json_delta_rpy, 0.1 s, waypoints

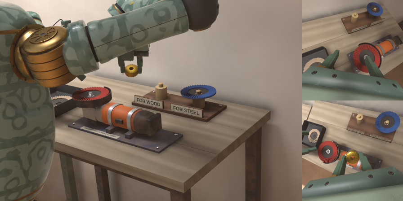R 471 -116 199, 38 30 -88, 52 -85 -7, 39. L 470 98 158, 48 -38 -79, -62 -78 1, 80. Base. Camera -576 -980 645, 74 56 -38, 58 -81 -7

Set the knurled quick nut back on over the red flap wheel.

{"right": {"position": {"x": -11.7, "y": 66.9, "z": -13.9}, "rotation": {"roll": -7.9, "pitch": 10.0, "yaw": -0.3}, "grip": 0.26}, "left": {"position": {"x": 5.7, "y": 63.3, "z": 24.5}, "rotation": {"roll": 0.5, "pitch": -0.2, "yaw": 4.3}}, "base": {"forward": 0.5, "left": -0.3, "turn_left": -0.1}}
